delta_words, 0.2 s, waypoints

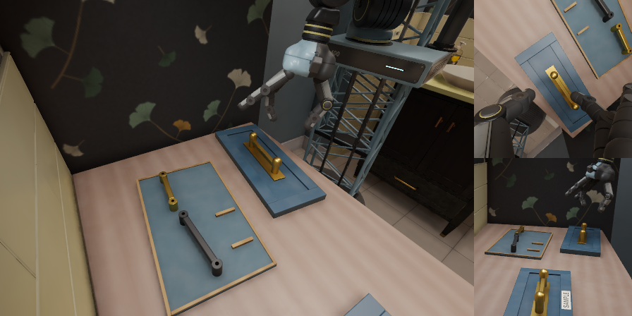R 152 279 533, -13 98 -15, -97 -9 20, 67, tips 0 -46 175, 30 124 158, 0 44 178, -30 119 162. Base. Camera 461, 3 61 79, 100 -5 0

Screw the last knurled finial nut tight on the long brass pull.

R right 9 up 22 away 13 tipnear 4 tipleft 3 open 4t500498500i500500500m500501500r500505496 B500500500
